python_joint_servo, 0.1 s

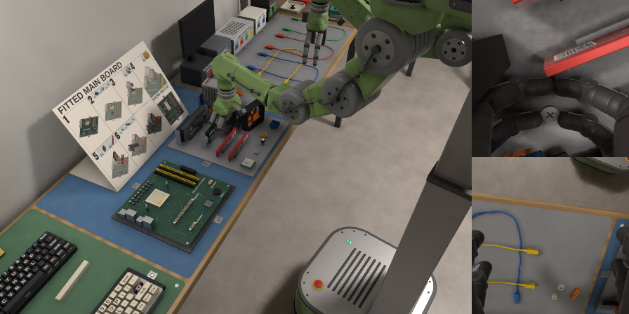R joints 6 -20 83 53 113 156 -3, 479 -237 184, 0 0 -100, -34 94 0, 126, tips 18 -74 147, 18 74 147, -18 74 147, -18 -74 147. L joints -9 25 15 52 144 111 51, 589 116 -1, 1 0 -100, 22 98 0, 0, tips 18 8 130, 18 -5 130, -18 -15 131, -18 15 131. Torso joints 759. Base. Camera -146 958 930, 46 -56 -69, -78 -63 -2
right.servo_j([0.097, -0.352, 1.447, 0.926, 1.971, 2.722, -0.046])
right.gripper.move(0.126)
right.move_thumb(0.018, -0.074, 0.147)
right.move_index(0.018, 0.074, 0.147)
right.move_middle(-0.018, 0.074, 0.147)
right.move_ring(-0.018, -0.074, 0.147)
left.servo_j([-0.160, 0.432, 0.261, 0.902, 2.515, 1.929, 0.888])
left.gripper.move(0.000)
left.move_thumb(0.018, 0.008, 0.130)
left.move_index(0.018, -0.005, 0.130)
left.move_middle(-0.018, -0.015, 0.131)
left.move_ring(-0.018, 0.015, 0.131)
torso.move(0.759)
base.move(0.000, 0.000, 0.000)

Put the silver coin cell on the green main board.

left.servo_j([-0.159, 0.421, 0.281, 0.915, 2.499, 1.961, 0.872])
left.move_thumb(0.018, 0.007, 0.129)
left.move_index(0.018, -0.002, 0.129)
left.move_middle(-0.018, -0.012, 0.130)
left.move_ring(-0.018, 0.012, 0.129)
